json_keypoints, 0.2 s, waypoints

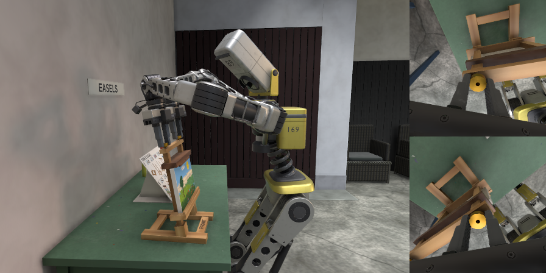R 397 46 1041, -16 3 -99, -52 -86 6, 25. L 420 226 1041, -17 3 -99, -51 -86 6, 25. Base. Camera 243 1157 1198, 4 -99 -14, -100 -4 -1
{"right": {"points": [416.3, 42.3, 1159.9, 408.8, 65.2, 1040.1, 385.4, 26.3, 1042.8]}, "left": {"points": [440.2, 222.7, 1159.7, 408.3, 206.9, 1042.8, 431.7, 245.8, 1040.0]}, "base": [0.0, 0.0, 0.000]}

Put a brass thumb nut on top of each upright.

{"right": {"points": [421.8, 45.5, 1156.9, 417.9, 74.9, 1036.9, 387.7, 23.9, 1040.1]}, "left": {"points": [446.4, 226.2, 1155.5, 411.8, 204.9, 1038.9, 441.3, 254.4, 1035.4]}, "base": [-0.1, 0.0, 0.000]}
